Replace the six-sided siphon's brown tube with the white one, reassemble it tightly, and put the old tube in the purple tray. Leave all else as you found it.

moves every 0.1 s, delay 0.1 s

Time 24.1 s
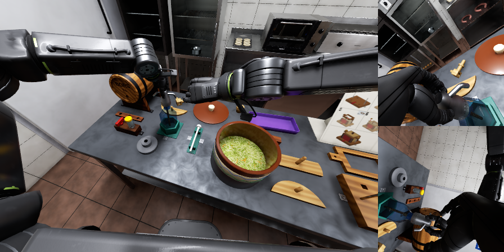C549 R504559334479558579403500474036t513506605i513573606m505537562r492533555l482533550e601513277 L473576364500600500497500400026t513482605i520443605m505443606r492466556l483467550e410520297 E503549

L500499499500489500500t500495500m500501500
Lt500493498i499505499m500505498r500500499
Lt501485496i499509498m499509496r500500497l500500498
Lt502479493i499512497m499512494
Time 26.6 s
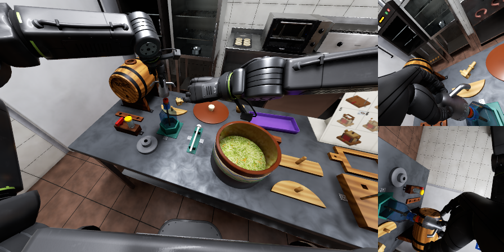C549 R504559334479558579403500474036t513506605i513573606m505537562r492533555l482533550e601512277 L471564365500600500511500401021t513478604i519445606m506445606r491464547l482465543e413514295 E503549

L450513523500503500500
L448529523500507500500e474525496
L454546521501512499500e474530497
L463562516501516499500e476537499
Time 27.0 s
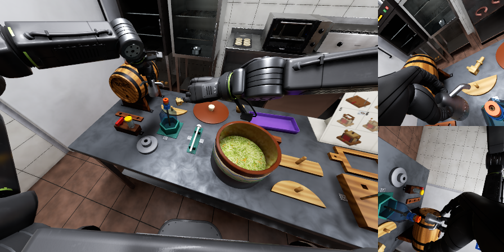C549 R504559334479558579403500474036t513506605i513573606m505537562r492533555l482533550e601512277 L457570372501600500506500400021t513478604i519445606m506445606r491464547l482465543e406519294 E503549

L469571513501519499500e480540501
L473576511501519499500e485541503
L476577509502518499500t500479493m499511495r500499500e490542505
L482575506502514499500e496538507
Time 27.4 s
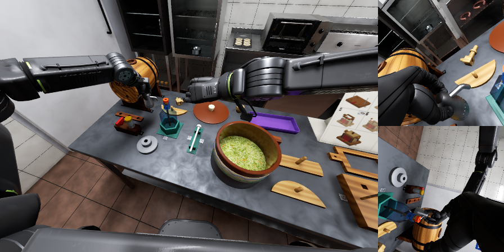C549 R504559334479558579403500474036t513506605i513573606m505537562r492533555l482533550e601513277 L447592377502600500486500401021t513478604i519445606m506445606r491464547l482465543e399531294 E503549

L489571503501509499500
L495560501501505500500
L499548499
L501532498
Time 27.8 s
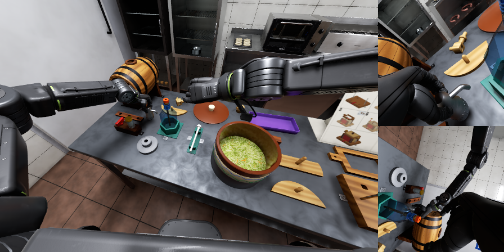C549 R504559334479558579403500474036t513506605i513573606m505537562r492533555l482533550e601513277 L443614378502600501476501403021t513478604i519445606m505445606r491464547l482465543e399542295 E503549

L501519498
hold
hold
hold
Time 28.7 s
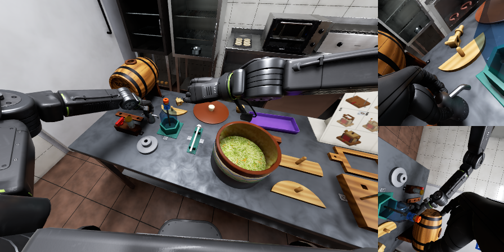C549 R504559334479558579403500474036t513506605i513573606m505537562r492533555l482533550e601513277 L444621378502600501477502403022t513480605i520445606m505445606r491464547l482465543e400547297 E503549

L500499498t500501500i500498500m500498500
L500497498t500502500i500498500m500498500
L500490498t500505500i500494500m500493500r500501501l500500501
L501478499t500509500i500490500m500489499r500500503l501502502
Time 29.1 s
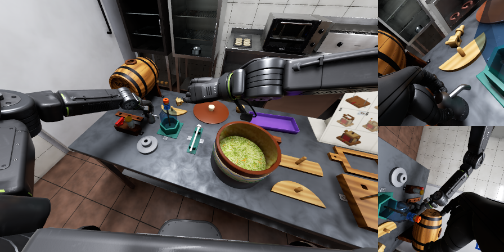C549 R504559334479558579403500474036t513506605i513573606m505537562r492533555l482533550e601513277 L443620378502600501478502403027t512482605i520442606m505442606r491464547l482465543e400547297 E503549

L502460498500501500500t500510500i500489500m500488500r500501504l500502504e497480495
L505444497500502500500m500492500l500501503
L512433493500503500500m500497500r500503504
L519429490499503501500t500501500r500502503l501500501
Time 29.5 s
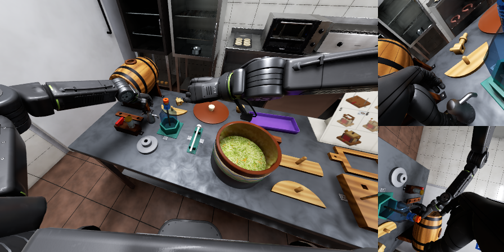C549 R504559334479558579403500474036t513506605i513573606m505537562r492533555l482533550e601512277 L444608378502600501477502403049t512492605i520430606m505430606r491465551l482467546e398542295 E503549

L526429486499503501500r500501503l501500501e504468495
L532432483499503502500l500500501e508467497
L540441479l500500501e513469500
L547454476499502501500r500500501l500500501e517473503
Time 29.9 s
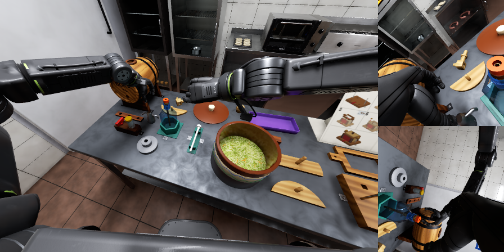C549 R504559334479558579403500474036t513506605i513573606m505537562r492533555l482533550e601513277 L452586374501600501474501404050t512492605i520430606m505430606r491467555l482467548e398532293 E503549

L552472473l500500501e520478506
L552487473l500500501
L541498478l500500501
L527503486l501500501
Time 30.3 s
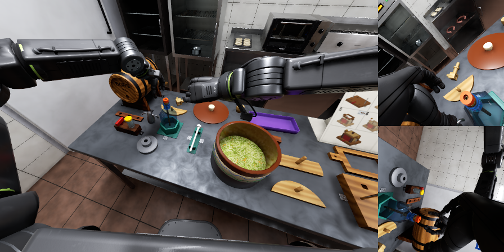C549 R504559334479558579403500474036t513506605i513573606m505537562r492533555l482533550e601512277 L468577367500600500472500404050t512492605i520430606m505430606r492467555l482467549e403524294 E503549

L513503492
L505502496
hold
hold
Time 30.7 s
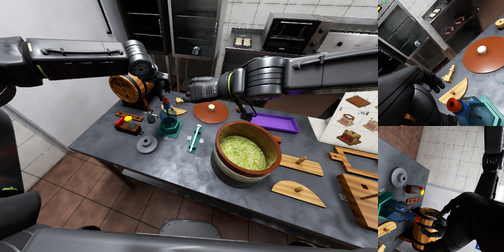C549 R504559334479558579403500474036t513506605i513573606m505537562r492533555l482533550e601512277 L473578364500600500472500404050t512492605i520430606m505430606r492467555l482467550e406523296 E503549

hold
L500502499t500496500i500504500m500505500
L500506498
L500511498t500496500i500504500m500505500
L501514498t500496500i500505500m500506500
L501514498t500496500i500505500m500506500
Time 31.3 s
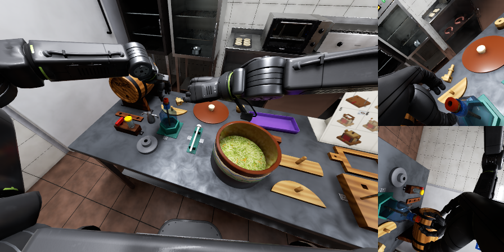C549 R504559334479558579403500474036t513506605i513573606m505537562r492533555l482533550e601512277 L473580364500600500472500404042t512489605i520434606m505434606r492467555l482467550e406524296 E503549

L501512498t500496500i500506500m500506500
Lt500495500i500506500m500506500
Lt500495500i500506500m500506500
Lt500495500i500507500m500506500
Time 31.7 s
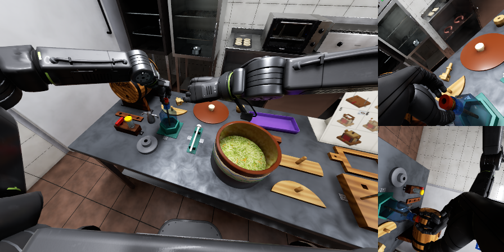C549 R504559334479558579403500474036t513506605i513573606m505537562r492533555l482533550e601512277 L473584364500600500472500404030t513484605i520441606m505442606r492467555l482467550e406525297 E503549

Lt500495500i500507500m500506500
Lt500494500i500507500m500501500
Lt500499499i500507499m500500499
Lt500495499i500503499m500504498
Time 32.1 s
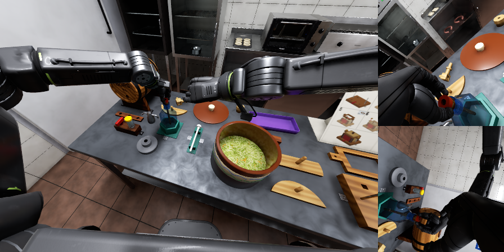C549 R504559334479558579403500474036t513506605i513573606m505537562r492533555l482533550e601512277 L473584364501600500472500404019t513479605i520448606m505447606r492467555l482467550e406525297 E503549

Lt501490498i499504498m500508498r500499498l500500499
Lt501489497m500507498r500500497l500500498
Lt501489497i499505498m500507498
L500497499r500500498l501500498
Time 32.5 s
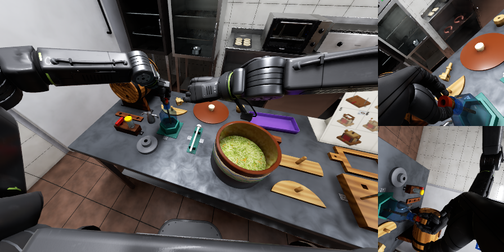C549 R504559334479558579403500474036t513506605i513573606m505537562r492533555l482533550e601512277 L473584364501600500472500404017t513478605i520449605m505447606r492466554l482467549e406525297 E503549

L500494499r500500498l501499498
L500488499t501489498r500500498
L500483499
L500481499m499507497r500500498l500500498
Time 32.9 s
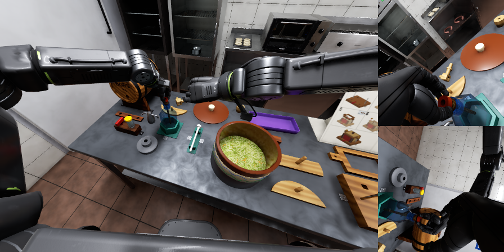C549 R504559334479558579403500474036t513506605i513573606m505537562r492533555l482533550e601512277 L473583364501600500472500404017t513478604i520450605m506448606r492466551l483466546e406525297 E503549

L500482498
L500487498
L500492499t501488497r500499498l500499499e502494499
Lm500507497l500499499
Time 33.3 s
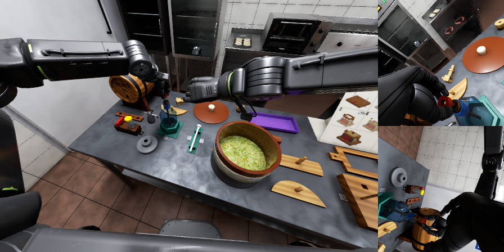C549 R504559334479558579403500474036t513506605i513573606m505537562r492533555l482533550e601512277 L473577364501600500472500404017t513478605i520450605m505448606r492467550l482466544e406523296 E503549

hold
Lr500499499l500499499
Lt501487497i499505499m500508497
Rt500499500i500499500 L499498498
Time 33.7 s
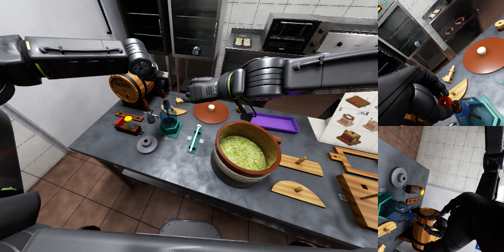C549 R504559334479558579403500474036t513506605i513573606m505537562r492533555l482533550e601512277 L473577364501600500472500404017t513478605i520450605m505448606r492465548l482465543e406522295 E503549

Rt500504500i500495500m500500499r500500499l500500499 L492493498t501487496r499499499
R499501499t500499500i500499500m500499500r500500501 L483487498500502501500t500486496i499506498
R493506502502500501500i500503500r500500501 L466479497500506500500
R484514507504500501500i500504500m500500501 L450473496500511500500
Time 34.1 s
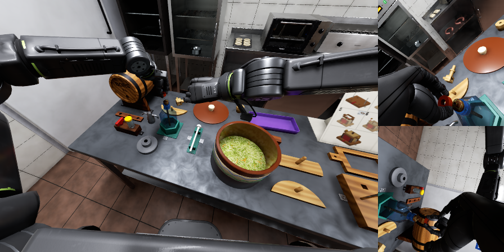C549 R504559334479558579403500474033t513507605i513570606m505537562r492533555l482533550e601513277 L471575364500600500472500404016t513478605i520450606m505448606r491464547l482464543e405522294 E503549

R470526515508500502500l500500501 L436471495500517500500m499509496
R457537522511500503500 L428473495500522500500t501486496e460518468
R449544526514500504500 L426475495500526500500e465518469
R446547528515501505500 L428477495500526500500e473517475
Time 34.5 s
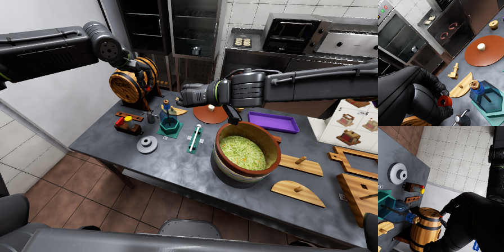C548 R496566338478553582404501474038t513505605i513573606m505537563r492533556l482533550e597524288 L454567363500600500458500409016t513478605i521450605m505448606r491464547l482464543e393526286 E503549

R450544528514501505500 L440480495501523500500e482513482
R457539528512501504500 L455484495501518500500
R470529523 L473490496
R482518518505500502500
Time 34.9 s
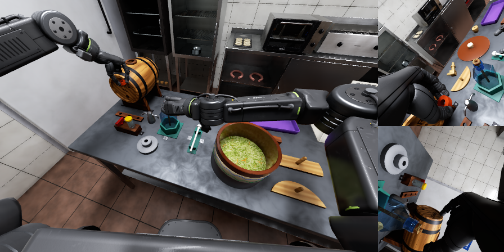C549 R481579347477539589403500475038t513505605i513573606m505537563r492533556l482533550e585547301 L434561361501600500436501423016t513477604i521450605m505448606r491464547l482464543e386530278 E503549

R492509510
R498504505
R500501501
hold
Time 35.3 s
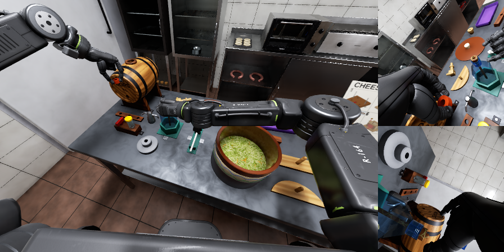C549 R476584352476536590403500475038t513505605i513573606m505537563r492533556l482533550e580554303 L430559361500600500433501426016t513477604i521450605m505448606r491464547l482464543e385531277 E503549

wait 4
R502499499
L502499499
hold
hold
R501500502t500502500i500496500
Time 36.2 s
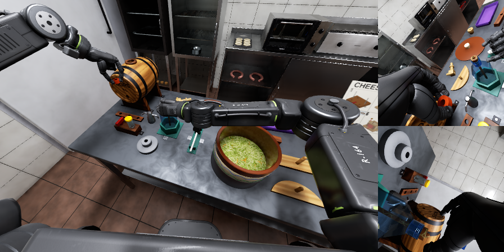C549 R476584353476535590403500475038t513505605i513573606m505537563r492533556l482533550e580554303 L430560361500600500433500426016t513477604i521450605m505448606r491464547l482464543e386531278 E503549

R500501505 Lt499486496i498506498
R498504512
R496507517t500502500i500496500
R495508521i500496500
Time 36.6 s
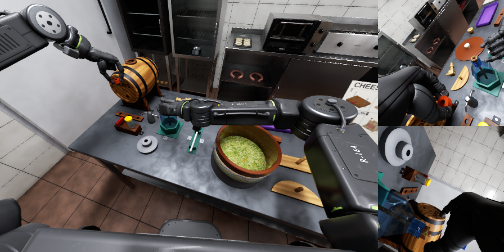C549 R475585355476535590403500475034t513506605i513570606m505537563r492533556l482533550e579554303 L430559361500600500433500426016t512477604i520450605m504448606r491464547l482464543e386531278 E503549

R495509522t500502500i500496500
R496507519t500502500i500495500
R497505514t500503500i500495500
R499503508i500494500
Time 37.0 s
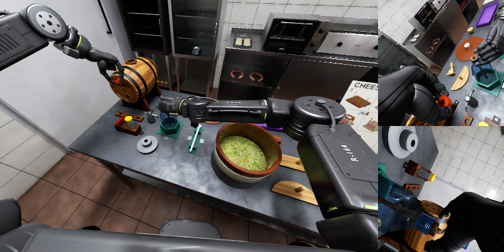C549 R473588362476535590403500475029t513509605i513564606m505537563r492533556l482533550e576556305 L430560361500600500433500426016t512478604i520450605m504448606r491464547l482464543e386531278 E503549

R500501503t500503500i500494500
Rt500503500i500494500
Rt500504500i500494500
Rt500505500i500493500
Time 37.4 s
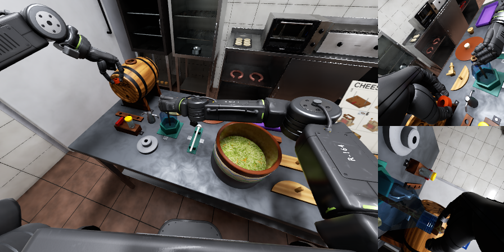C549 R473588363476535590403500475022t513512605i513557606m505537563r492533556l482533550e574556305 L430559361500600500433500426016t512478604i520450605m504448606r491464547l482464543e386531278 E503549

Rt499506500i500493500
Rt500506499i500498499
Rt500507499i500499499
Rt500506499
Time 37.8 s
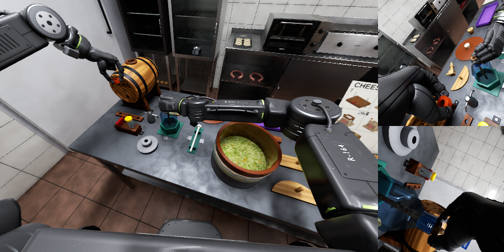C549 R473588363476535590403500475014t513519605i513553606m505537563r492533556l482533550e574556305 L430560361500600500433500426016t512478604i520450605m504448606r491464547l482464543e386531278 E503549

Rt500501500i501496499 L502499498
Rt500504499i501490498m500500498r500500499l501500499
Rt501509498i502486496m500500497r500500497l501500498
R501497499t501512497i502486495
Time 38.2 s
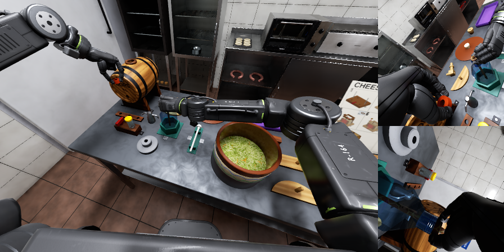C549 R473588363476535590403500475012t513520604i513552606m505537562r492533555l482533550e574556305 L430560361500600500433500426016t512478604i520450605m504448606r491464547l482464543e386531278 E503549

R501493499t501513497i502486495m500500497l501500498
R502484499r500500498l501500498
R502473499i502487496m500500497r500500498
R502457499r500500498l500500498
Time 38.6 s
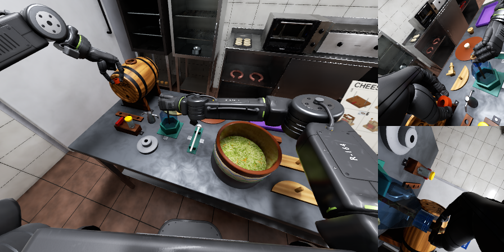C549 R473586363476535590403500475011t513521604i513551605m505537559r492533552l483533547e574555305 L430560361500600500433500426016t512478604i520450605m504448606r491464547l482464543e386531277 E503549

R501444499
R500435498m500500498r500500498l500500498
R500430498
R501429498m500500498r500500498l500500498e491428484
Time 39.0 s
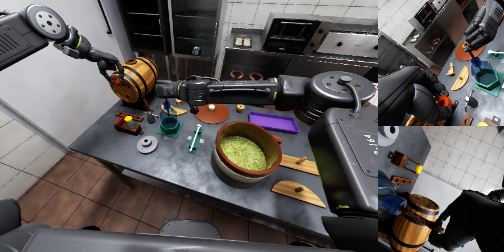C549 R473569364476535590403500475011t513521604i513551605m505537556r492533550l482533545e574541304 L430560361500600500433500426016t512478604i520450605m504448606r491464547l482464543e386531277 E503549

R501431499
R501442498m500500498r500501499l500501499
R501455498
R502472499 L501499499
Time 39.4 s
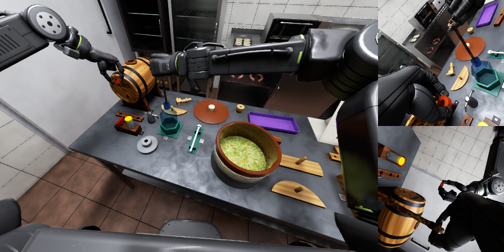C549 R473549364476535590403500474011t513521604i513551605m505537554r492534548l482534544e572520299 L430560361500600500433500426016t512478604i520450605m504448606r491464547l482464543e386531278 E503549

Rm500501499r499501499l500501499
hold
Lt501486496m501510496
hold
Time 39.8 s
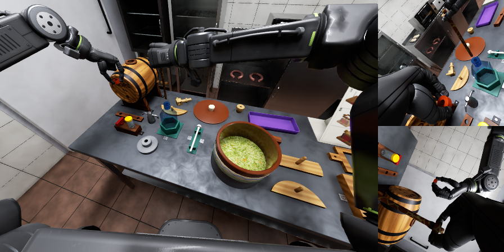C549 R473544364476535590403500475011t513521604i513551605m505538553r491535548l482535543e570512296 L430560361500600500433500426016t512478604i520450605m505448606r491464547l482464543e386531278 E503549

Rr500501499
R502499498
R509499498499502501500
R519498499497504503500
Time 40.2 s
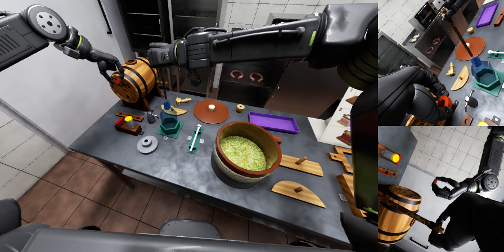C549 R473544364476535590403500475012t513521604i513551605m505538553r491535547l482535543e570512296 L430560361500600500433500426016t512478604i520450605m506448606r491464547l482464543e386531278 E503549

R538497499494509507500
R555496500491513510500
R570494500489516513500
R579493500487518515500 Lt502485496m499509496
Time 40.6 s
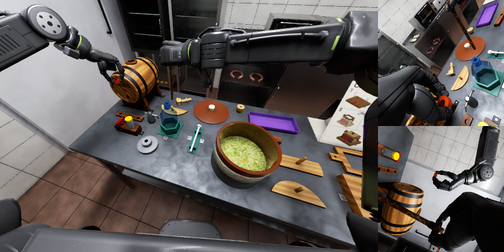C549 R485543364482540590402491485012t513521604i513551605m505538553r491535547l482535543e579514294 L430560361500600500433500426016t512478604i520450605m506448606r491464547l482464543e386531278 E503549

R584493500486520515500
R586493500486520516500
R587493500486521516500e548506461
R587493501486521516500
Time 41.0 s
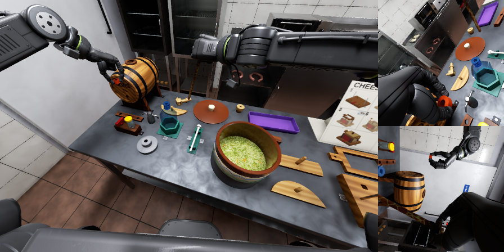C549 R511542365493551586404474507011t513521604i513551605m505538553r491535547l482535543e596519286 L430560361500600500433500426016t513478604i520450605m506448606r491464547l482464543e385531278 E503549

R587493501486521516500
R587493501485521516500
R587493501485520516500
R587493501485520516500e525507464
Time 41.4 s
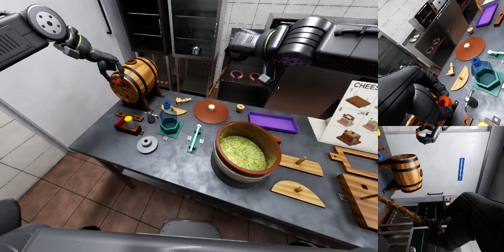C549 R538540365501563577414461533011t513521604i513551605m505538553r491535547l482535543e610520273 L430560361500600500433500426016t513478604i520450605m506448606r491464547l482464543e385531278 E503549

R587492501486521516500e522510468
R587492501486521516500e519511471
R587492501486521515500e516514477
R587494501486520515500e512512482
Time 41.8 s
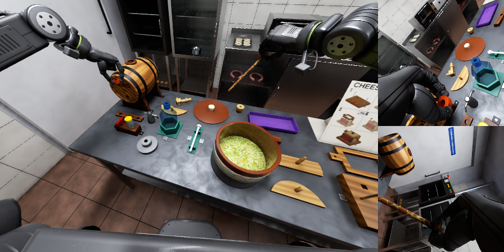C549 R566538366505575566432455557011t513521604i513551605m505538553r491535547l482535543e618523262 L430560361500600500433500426016t513478604i520450605m506448606r491464547l482464543e385531278 E503549

R585496501486520516500e509510487
R582502501486521516500
R573516501485521516500
R564533501485521516500
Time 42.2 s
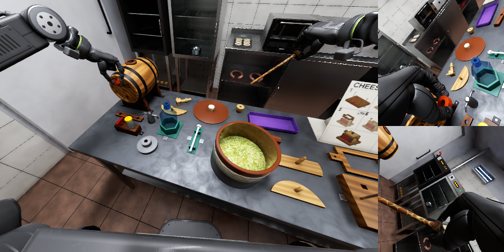C549 R592538366504585552454455577011t513521604i513551605m505538553r491535547l482535543e621527257 L430560361500600500433500426016t513478604i520450605m506448606r491464547l482464543e385531278 E503549

R553551502485521516500
R544565502485522516500
R539573501485522516500
R536577501485522516500
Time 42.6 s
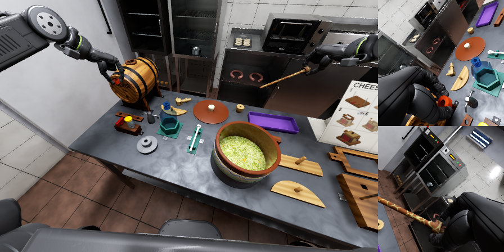C549 R609555367497593537481464591011t513521604i513551605m505538553r491535547l482535543e623532256 L430560361500600500433500426016t513478604i520450605m506448606r491464547l482464543e385531278 E503549

R536579500485522516500
R535579500485522516500 Lt503485496i499505498
R535579500485521516500
R535578501486521515500
